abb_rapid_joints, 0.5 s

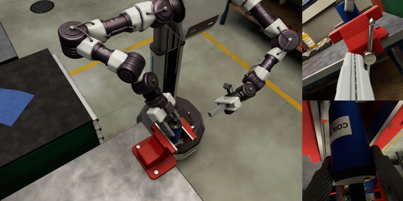R joints 46 96 -52 131 -45 -8 100, 437 -377 148, 56 25 -79, -40 92 0, 53. L joints 66 16 -118 90 28 15 -159, 441 -201 98, 1 -100 0, -71 0 -71, 0. Torso joints 791. Camera 774 -730 950, -50 35 -79, 56 83 1
T_ROB_R: MoveAbsJ [46.0,96.4,-51.7,131.0,-45.3,-7.9,99.6], vmax, fine, tool0;
T_ROB_R: g_MoveTo 53.2;
T_ROB_L: MoveAbsJ [66.2,16.0,-118.0,90.3,28.1,15.2,-159.0], vmax, fine, tool0;
T_ROB_L: g_MoveTo 0.0;
Set_torso [791.5];

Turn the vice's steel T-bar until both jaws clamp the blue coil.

T_ROB_R: MoveAbsJ [45.9,96.3,-51.8,130.7,-45.2,-7.9,99.5], vmax, fine, tool0;
T_ROB_R: g_MoveTo 81.3;
